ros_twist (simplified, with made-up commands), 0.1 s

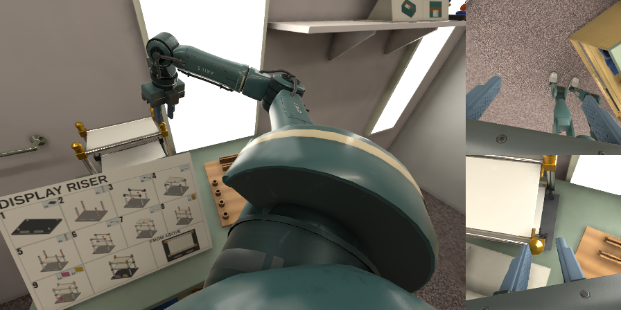R 499 -464 303, 34 -7 -94, -22 -98 -1, 34. L 415 340 300, 0 0 -100, 0 -100 0, 110. Base. Head -64 38. Camera 67 -77 572, 34 -71 -62, -90 -44 0

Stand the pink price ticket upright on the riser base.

right_twist: {linear: {x: -0.076, y: -0.116, z: 0.017}, angular: {x: 0.00, y: 0.00, z: 0.00}}
right_gripper: {position: 0.034}
left_twist: {linear: {x: 0.000, y: 0.000, z: 0.000}, angular: {x: 0.00, y: 0.00, z: 0.00}}
left_gripper: {position: 0.110}
cmd_vel: {linear: {x: 0.000, y: 0.000}, angular: {z: 0.00}}
head: {pan: 0.00, tilt: 0.00}
